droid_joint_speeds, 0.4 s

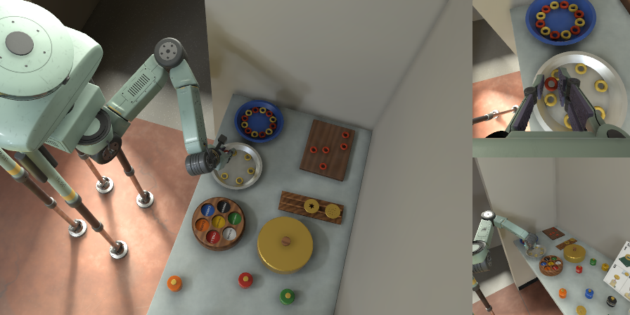R joints -76 109 97 136 106 103 -137, 576 213 55, 8 64 -76, 98 -17 -4, 25. Torso joints 617. Base. Camera 883 -435 1473, -17 41 -90, 92 39 1

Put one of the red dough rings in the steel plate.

[0.05, -0.07, 0.15, 0.00, 0.13, -0.03, -0.07, 0.79, 0.000, 0.000, 0.000, 0.000]
